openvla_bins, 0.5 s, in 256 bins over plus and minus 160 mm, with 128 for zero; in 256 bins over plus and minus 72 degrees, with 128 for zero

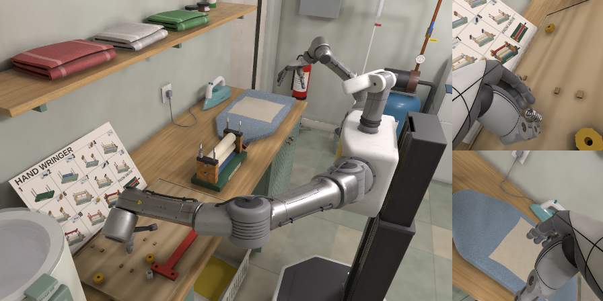R 334 -335 1718, -2 84 54, -93 -21 29, 104, tips 9 -10 133, 25 112 135, 7 113 135, -11 113 131. L -313 300 1078, -5 81 58, 38 55 -74, 30, tips 15 -28 134, 26 -74 135, 7 -74 135, -11 -43 71. Base. Camera 1747, 3 -84 -54

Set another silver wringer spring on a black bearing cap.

128 128 128 128 128 128 255 128 128 128 128 128 128 128 128 128 128 128 128 128 135 132 128 128 128 58 129 124 128 128 131 128 128 131 128 128 128 128 128 128 128
